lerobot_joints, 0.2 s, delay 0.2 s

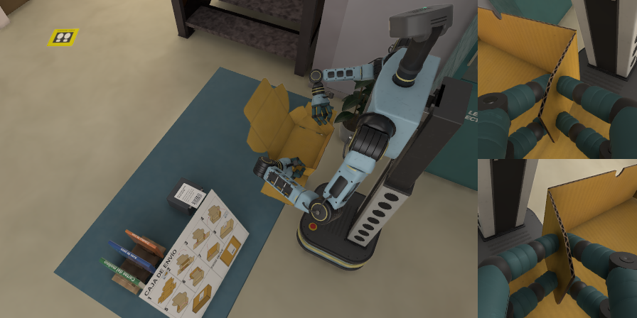R joints 6 35 -28 92 87 -98 -41, 282 -140 842, -53 63 -57, 54 77 34, 0, tips 18 -5 130, 19 8 131, -19 7 131, -19 -6 129. L joints 3 34 -23 93 85 -101 -42, 279 155 843, -52 -63 -58, -55 77 -33, 0, tips 18 6 128, 19 -7 131, -19 -8 131, -19 5 129. Torso joints 777. Base. Camera 108 932 2121, 29 -46 -84, -88 -48 -4
{"right_j1.pos": 6.1, "right_j2.pos": 35.3, "right_j3.pos": -28.1, "right_j4.pos": 91.8, "right_j5.pos": 86.9, "right_j6.pos": -97.9, "right_j7.pos": -40.8, "right_grip.pos": 0, "right_thumb_x.pos": 18.2, "right_thumb_y.pos": -4.7, "right_thumb_z.pos": 130.4, "right_index_x.pos": 18.6, "right_index_y.pos": 8.2, "right_index_z.pos": 130.9, "right_middle_x.pos": -18.6, "right_middle_y.pos": 6.5, "right_middle_z.pos": 130.8, "right_ring_x.pos": -18.6, "right_ring_y.pos": -6.0, "right_ring_z.pos": 129.0, "left_j1.pos": 3.0, "left_j2.pos": 34.4, "left_j3.pos": -22.7, "left_j4.pos": 92.6, "left_j5.pos": 84.6, "left_j6.pos": -101.2, "left_j7.pos": -42.2, "left_grip.pos": 0, "left_thumb_x.pos": 18.1, "left_thumb_y.pos": 5.8, "left_thumb_z.pos": 128.4, "left_index_x.pos": 18.6, "left_index_y.pos": -6.9, "left_index_z.pos": 131.0, "left_middle_x.pos": -18.6, "left_middle_y.pos": -7.8, "left_middle_z.pos": 130.9, "left_ring_x.pos": -18.6, "left_ring_y.pos": 5.1, "left_ring_z.pos": 129.4, "t1.pos": 777.5, "forward.pos": 0.0, "left.pos": 0.0, "turn_left.pos": 0.0}

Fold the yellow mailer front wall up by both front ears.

{"right_j1.pos": 9.0, "right_j2.pos": 33.4, "right_j3.pos": -30.6, "right_j4.pos": 90.0, "right_j5.pos": 86.0, "right_j6.pos": -100.0, "right_j7.pos": -42.5, "right_grip.pos": 0, "right_thumb_x.pos": 18.2, "right_thumb_y.pos": 12.1, "right_thumb_z.pos": 122.0, "right_index_x.pos": 19.6, "right_index_y.pos": -23.4, "right_index_z.pos": 108.3, "right_middle_x.pos": -17.6, "right_middle_y.pos": -26.0, "right_middle_z.pos": 107.1, "right_ring_x.pos": -17.6, "right_ring_y.pos": 15.2, "right_ring_z.pos": 117.7, "left_j1.pos": 8.5, "left_j2.pos": 36.6, "left_j3.pos": -30.8, "left_j4.pos": 90.9, "left_j5.pos": 88.1, "left_j6.pos": -99.1, "left_j7.pos": -43.6, "left_grip.pos": 0, "left_thumb_x.pos": 17.5, "left_thumb_y.pos": -5.8, "left_thumb_z.pos": 123.5, "left_index_x.pos": 19.6, "left_index_y.pos": 23.5, "left_index_z.pos": 109.7, "left_middle_x.pos": -17.6, "left_middle_y.pos": 25.4, "left_middle_z.pos": 105.8, "left_ring_x.pos": -17.6, "left_ring_y.pos": -17.0, "left_ring_z.pos": 116.3, "t1.pos": 777.6, "forward.pos": 0.0, "left.pos": 0.0, "turn_left.pos": 0.0}
